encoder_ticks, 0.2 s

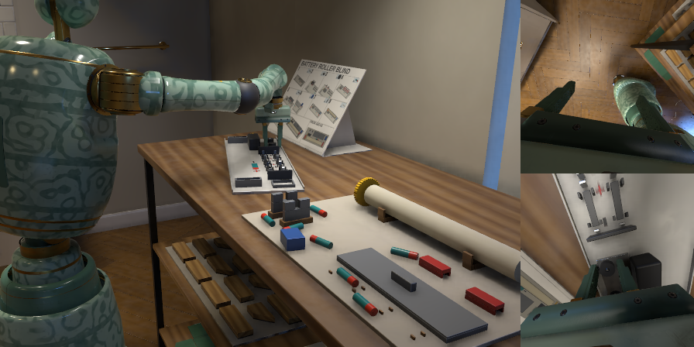R joints 96 31 -76 56 -139 114 126, 665 -284 29, 0 0 -100, -65 76 0, 33. L joints 112 90 -81 132 147 -128 89, 361 381 128, 0 0 -100, 0 -100 0, 110. Torso joints 206. Base. Camera -699 -1231 442, 77 56 -30, 59 -81 -1
3137,2397,1180,2688,464,3349,3482,33,3318,3072,1130,3554,3718,594,3062,110,206,0,0,2048

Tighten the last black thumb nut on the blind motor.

3159,2402,1131,2692,516,3321,3173,33,3318,3072,1130,3554,3718,594,3062,110,206,0,0,2048
